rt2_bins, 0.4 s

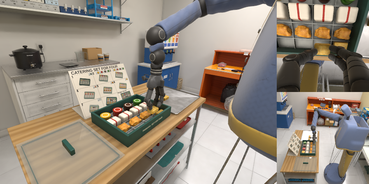R 558 -156 115, 0 0 -100, 6 -100 0, 34, tips 0 -28 176, 15 28 178, -15 29 178. Base. Camera 132 407 471, 65 -66 -37, -71 -71 3

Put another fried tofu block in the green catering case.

0 126 129 116 128 128 128 222 128 128 128 128 128 128 128 128 128 128 128 128
